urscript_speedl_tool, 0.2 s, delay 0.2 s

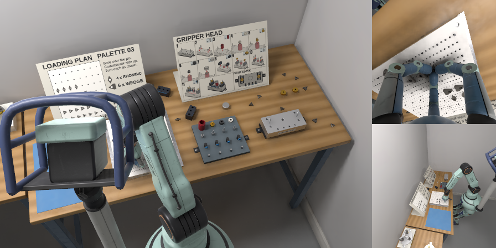R -219 1382 748, 0 100 1, -72 -1 69, 7, tips 0 -13 132, 10 5 132, -9 4 132. Base. Camera 1409, 0 83 56, 100 1 0

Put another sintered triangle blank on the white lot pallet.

speedl(in_tool([0.000, 0.000, 0.004, 0.00, 0.00, 0.00]), a=5)
rq_move(234)
set_thumb([0.000, -0.032, 0.009])
set_index([0.037, 0.020, 0.015])
set_middle([-0.040, 0.024, 0.020])
set_base([0.000, 0.000, 0.00])
